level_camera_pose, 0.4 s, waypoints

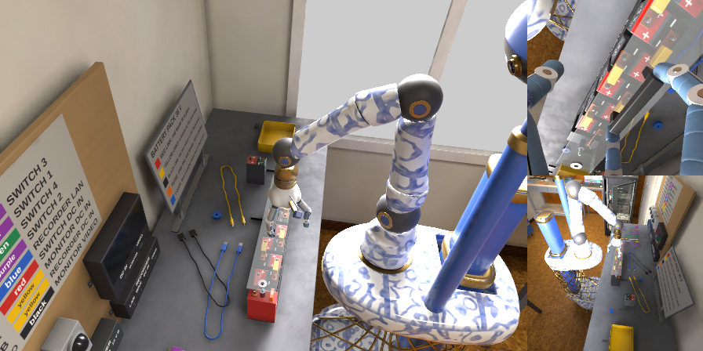R 72 884 779, 1 100 0, -98 1 18, 103, tips 0 -67 147, 50 25 149, -50 25 148. Base. Camera 1075, 1 67 74, 100 -2 0
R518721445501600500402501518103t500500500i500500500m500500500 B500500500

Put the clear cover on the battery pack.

R518722445500600500401500517088i487498500m513498500
